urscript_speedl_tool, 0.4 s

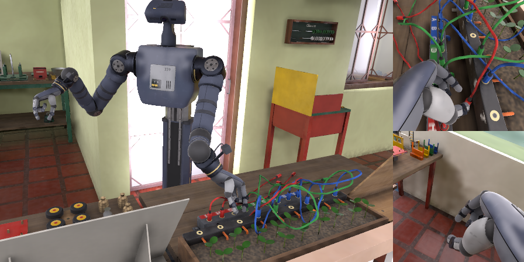R -629 396 1269, 5 92 -39, -84 -17 -52, 15, tips 15 25 124, 15 68 126, 6 43 74, -10 40 66, -21 39 59. L 159 541 850, 22 77 -60, -79 -22 -58, 11, tips 15 -28 124, 15 -66 125, 6 -44 73, -10 -40 63, -22 -39 60. Base. Camera 611, 1 32 95, 100 -4 0

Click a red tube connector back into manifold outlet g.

speedl(in_tool([0.000, 0.000, 0.000, 0.00, 0.00, 0.00]), a=5) # right
rq_move(215) # right
set_thumb([0.000, 0.000, 0.000]) # right
set_index([0.000, 0.000, 0.000]) # right
set_middle([0.000, 0.000, 0.000]) # right
set_ring([0.000, 0.000, 0.000]) # right
set_little([0.000, 0.000, 0.000]) # right
speedl(in_tool([-0.005, -0.006, 0.022, -0.04, -0.48, -0.44]), a=5) # left
rq_move(221) # left
set_thumb([0.000, 0.000, 0.000]) # left
set_index([0.000, 0.000, 0.000]) # left
set_middle([0.000, 0.000, 0.000]) # left
set_ring([0.000, 0.000, 0.009]) # left
set_little([0.000, 0.000, 0.000]) # left
set_base([0.000, 0.000, 0.000])
